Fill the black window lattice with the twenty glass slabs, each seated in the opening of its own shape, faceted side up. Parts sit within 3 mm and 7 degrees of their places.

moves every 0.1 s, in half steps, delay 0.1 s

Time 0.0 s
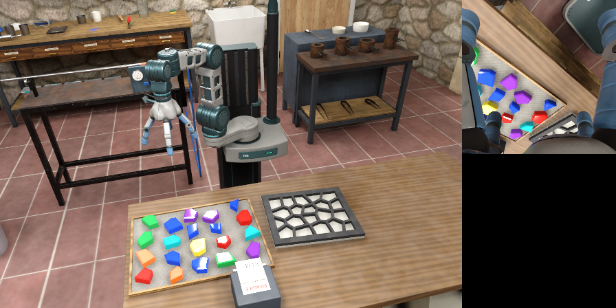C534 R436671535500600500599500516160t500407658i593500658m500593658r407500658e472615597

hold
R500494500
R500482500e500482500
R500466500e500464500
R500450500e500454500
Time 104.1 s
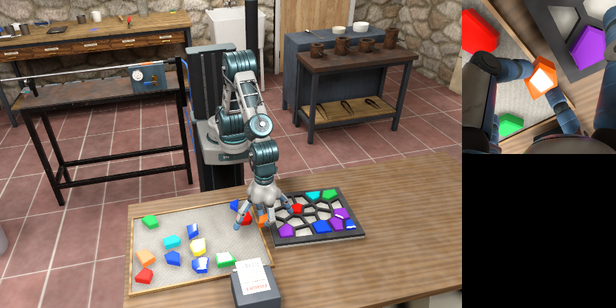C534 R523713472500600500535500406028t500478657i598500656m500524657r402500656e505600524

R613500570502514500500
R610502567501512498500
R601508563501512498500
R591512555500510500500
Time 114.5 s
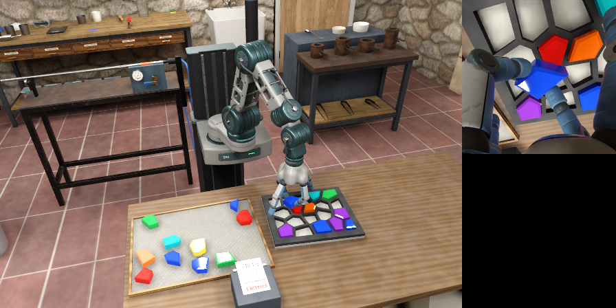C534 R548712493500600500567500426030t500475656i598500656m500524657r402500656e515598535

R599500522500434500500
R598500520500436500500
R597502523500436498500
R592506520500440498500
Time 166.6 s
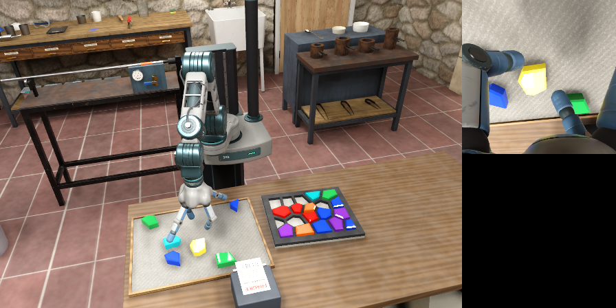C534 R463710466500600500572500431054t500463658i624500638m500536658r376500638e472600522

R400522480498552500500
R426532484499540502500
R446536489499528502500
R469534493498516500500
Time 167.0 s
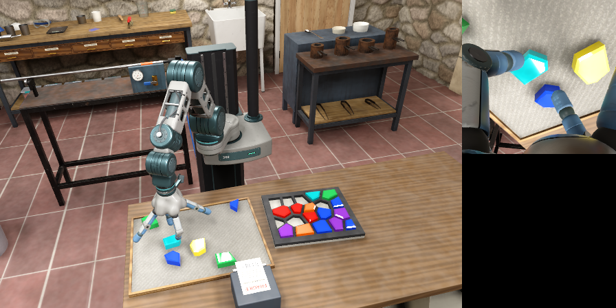C534 R444715462500600500545500411054t500463658i624500638m500536658r376500638e461604516

R487526497
R498514500500502500500
R500504500500500502500
hold
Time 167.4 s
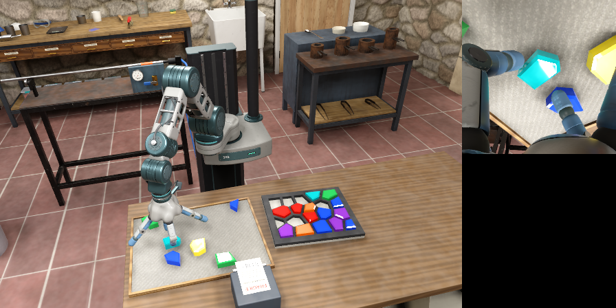C534 R441720461500600500540500408054t500463658i624500638m500536658r376500638e458607513

hold
hold
R502514501t500506500m500495500
R502528501
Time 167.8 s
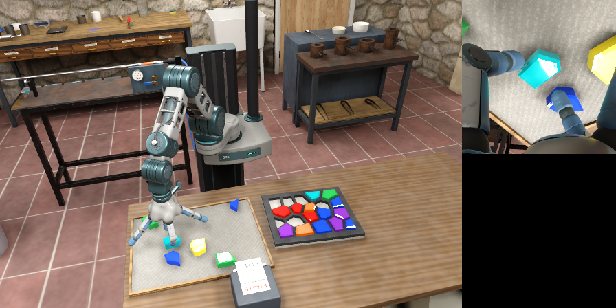C534 R441720461500600500540500408054t500463658i624500638m500536658r376500638e459607513

R502530500t500506500m500495500
R500524500t500506500m500495500
R500512500t500506500m500495500
Rt500506500m500495500
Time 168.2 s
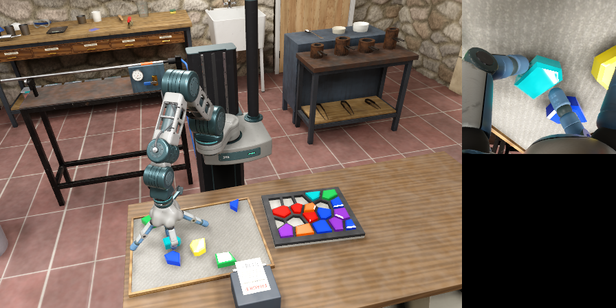C534 R441725461500600500540500408040t500472658i624500638m500530658r376500638e458609510

Rm500495500
Rt500500499m500498500
Rt500509496i498500501m500488495r501500501
Rt500517492i495500504m500477488r504500504
Rt500522489i493500506m500469482r507500506
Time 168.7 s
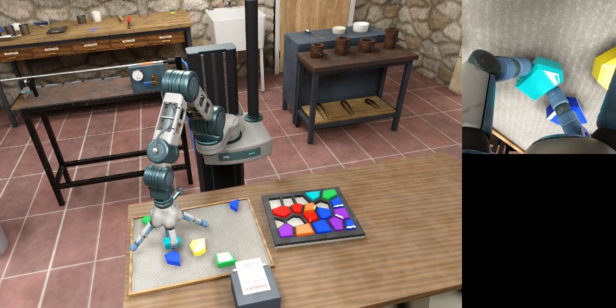C534 R441726461500600500540500408034t500475658i624500638m500527658r376500638e458609510

Ri493500505r507500506
Ri493500505m500469483r507500506
Ri493500505r507500505
Ri493500505r507500505
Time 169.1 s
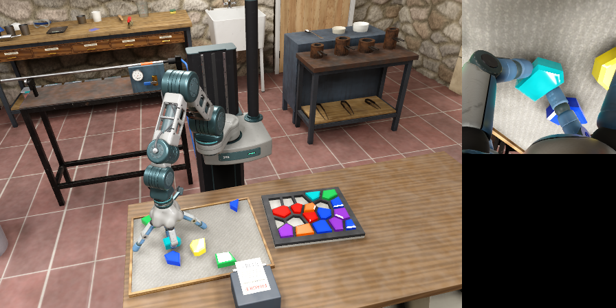C534 R441726461500600500540500408030t500477657i616500644m500526657r383500644e458609510

R500492500i493500505r507500505
R500480500i493500505r507500505
R509466504500504500500i493500504r506500504
R526452512500512500500i492500504m500469482r502500501
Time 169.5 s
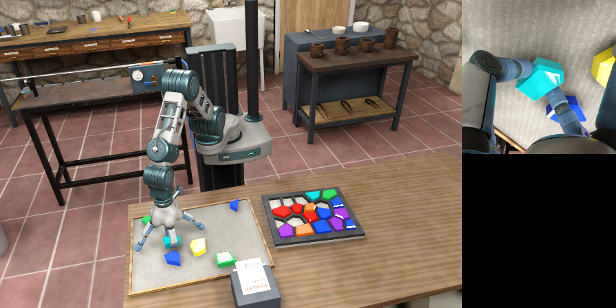C534 R441724461500600500540500408030t500477657i608500650m500526657r391500650e458608511

R553448523500528500500i493500504r499500499
R584456536500542500500i494500503r500500499
R605472547500552500500r503500501
R614486551502558500500r505500503
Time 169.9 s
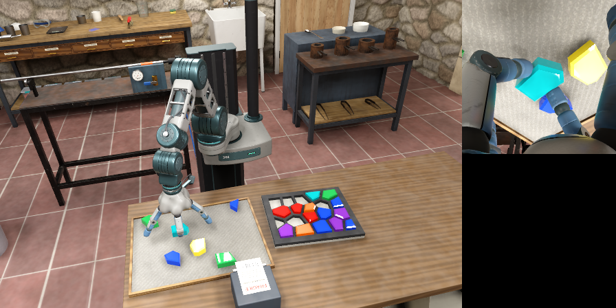C534 R451714466499600499522500402030t500477657i600500655m500526657r393500651e467602519

R617494553501560498500r507500504
R619498552501562498500
R619500554502562500500
R619500552500560500500
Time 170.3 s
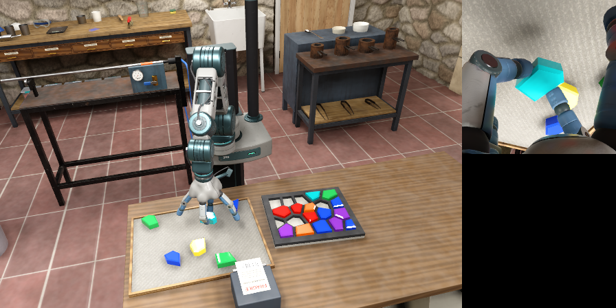C534 R476712477500600500479500402030t500477657i598500655m500526657r400500655e482597529

R619500552500560500500
R619500552501560498500
R619500552501560498500
R617498553500560500500
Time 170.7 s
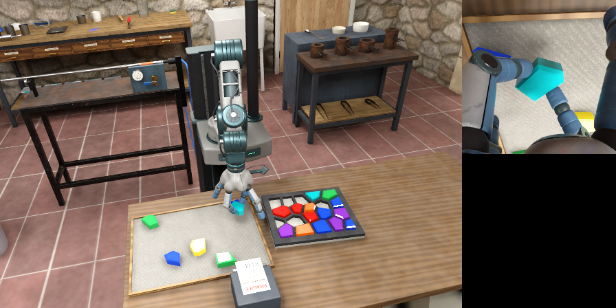C534 R501713488500600500439499421030t500477657i598500655m500526657r401500655e497595538

R617498553500560500500
R617502553501560498500
R609506548501556498500
R598510545500552500500
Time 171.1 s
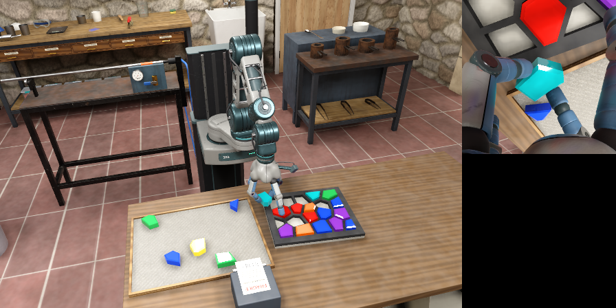C534 R526713499500600500411500454030t500477657i598500655m500526657r401500655e510595546

R582516537500542500500
R558524526500530500500
R535528514500518498500
R516528506500508498500
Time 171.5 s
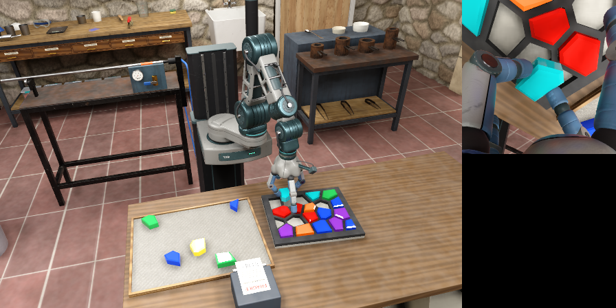C534 R543716507499600500401499484030t500477657i598500655m500526657r401500655e522596548

R503518503
R498508500
hold
hold
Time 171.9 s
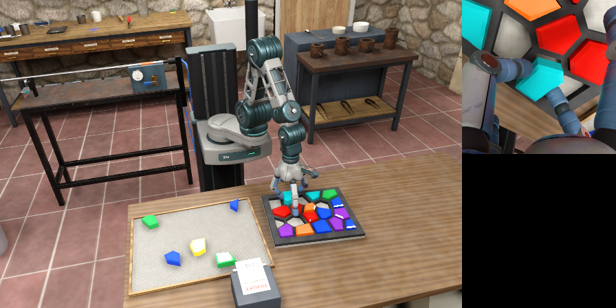C534 R545721508500600500401500488030t500477657i598500655m500526657r401500656e524597545

hold
R500500500500502500500
R502502500
R504504499500502500500
R502504500500502500500
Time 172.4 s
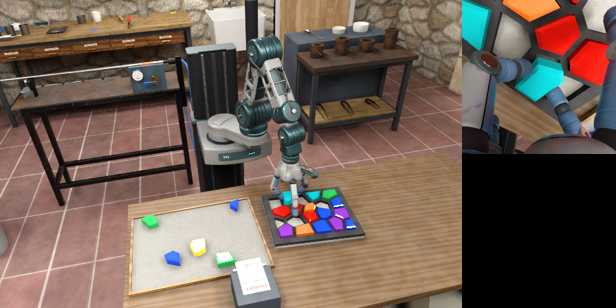C534 R545721508500600500401500488030t500477657i598500655m500526657r401500656e525597545

R500506500
R500508500t500519491m500468481
R500508500
R500508500
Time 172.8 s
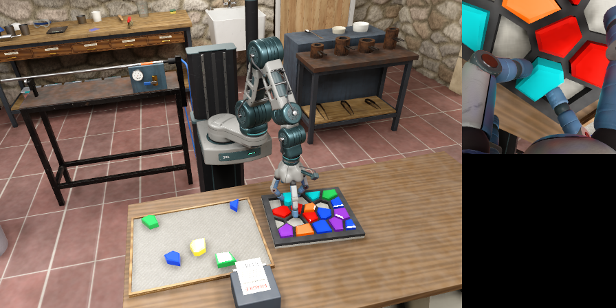C534 R545722508500600500401500489030t500477657i598500655m500526657r401500656e526598544

R500508500
R500504500
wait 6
Rt500518491m500470483
Rt500509496m500485493
Rt500499500m500501500
Rt500498500m500502500
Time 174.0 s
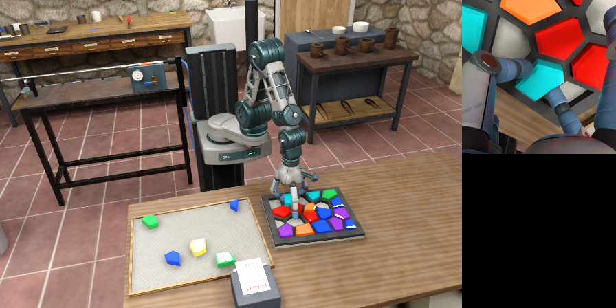C534 R545724508500600500401500489031t500476657i598500655m500526657r401500656e526598542

Rt500496500m500504500
Rt500497500m500504500
hold
Rt500497500i510500495m500501500r491500495
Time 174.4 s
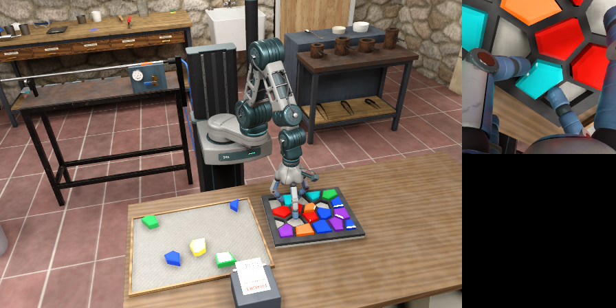C534 R546724508500600500401500489038t500472657i598500655m500530657r401500656e526598542

Ri515500491r485500491
R500494500t500498500i515500491r482500488
R500484500i514500490r484500488
R499474502t500499500i511500492r488500491
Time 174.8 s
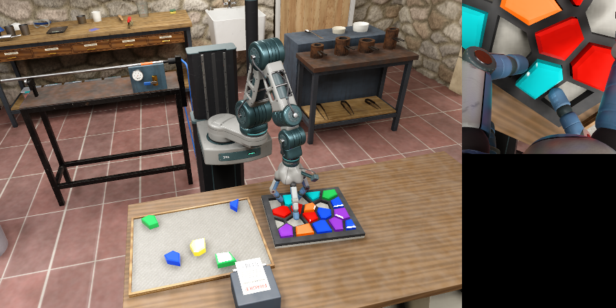C534 R546723508500600500401500489042t500470657i610500649m500531657r389500648e526598543

R498466500i508500494
R500474500i506500495r496500496
R500488500i505500496
hold
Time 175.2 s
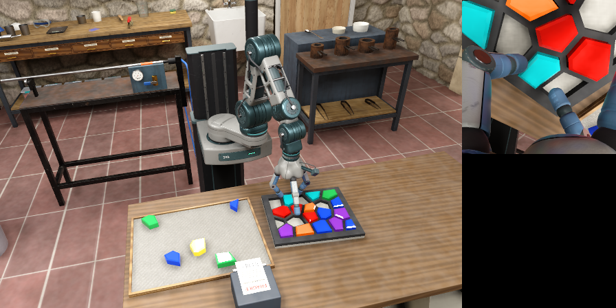C534 R545718508500600500401500489043t500469657i621500641m500531657r377500639e523596548

R500500500
hold
R498496499t500494500m500506500
R490486494500498500500
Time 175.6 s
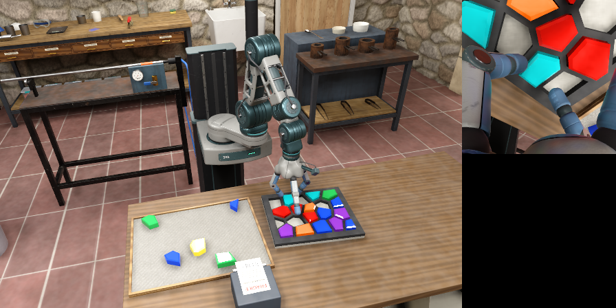C534 R545717508500600500401500489044t500469657i624500638m500531657r376500639e523596548

R478476487500494500500
R458474472500486500500
R435478457500480500500
R413486444500474500500
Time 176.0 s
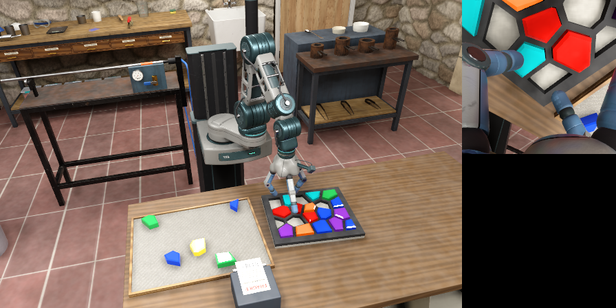C534 R539713504500600500402500482055t500463657i624500638m500537657r376500638e519595549

R401492436500470502500
R394496434500468502500
R394498432500468500500
R394500432500468500500
